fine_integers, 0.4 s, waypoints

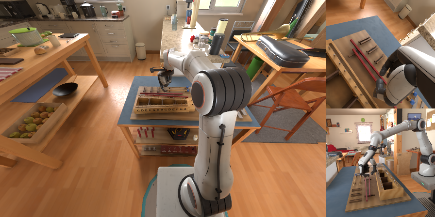R 683 154 822, -18 -7 -98, 94 29 -19, 2, tips 25 50 154, 25 84 156, 9 62 105, -14 57 94, -30 56 85. Base. Head 0 48. Camera 20 157 1349, 67 0 -74, 0 -100 0
68277,15428,82180,-17907,-24370,2481,180,2472,4976,15438,2546,8378,15616,912,6195,10547,-1386,5742,9409,-3034,5553,8473,0,0,0,12,8362

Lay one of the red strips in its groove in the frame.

71622,17921,80457,-21007,-19846,2201,199,2456,4957,15451,2571,8398,15615,902,6196,10624,-1386,5742,9421,-2996,5552,8525,-7,-6,1,30,8371
